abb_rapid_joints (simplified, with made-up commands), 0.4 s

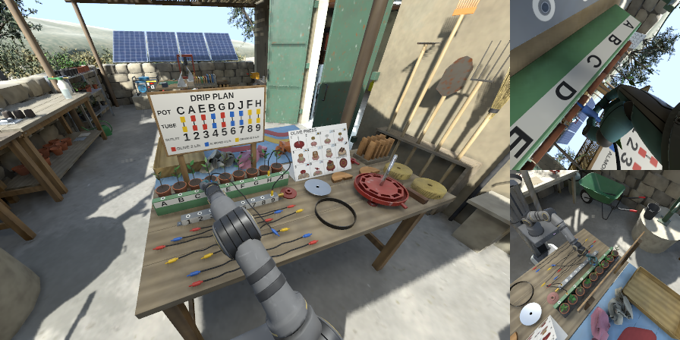R joints -24 52 -21 76 -1 -22 -67, 752 91 968, 84 -49 -24, 50 87 -6, 2, tips 16 28 90, 15 48 92, 5 38 52. Torso joints 522. Base. Head -20 34. Camera 23 129 1512, 78 -28 -57, -34 -94 0
MoveAbsJ [-24.1,52.1,-20.8,75.5,-0.9,-22.4,-66.9], v10, fine, tool0;
g_MoveTo 2.2;
Set_thumb [15.6,28.0,90.3];
Set_index [15.3,47.9,91.8];
Set_middle [5.4,37.7,52.1];
Set_torso [522.0];
Set_base [0.0,0.0,0.0];
Set_head [-19.8,34.5];

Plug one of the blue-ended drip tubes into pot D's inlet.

MoveAbsJ [-23.8,53.2,-20.5,75.2,-0.8,-22.8,-66.6], v20, fine, tool0;
g_MoveTo 0.0;
Set_thumb [16.0,36.0,86.6];
Set_index [16.8,39.9,87.6];
Set_middle [5.4,37.7,52.0];
Set_base [0.1,-0.2,0.0];
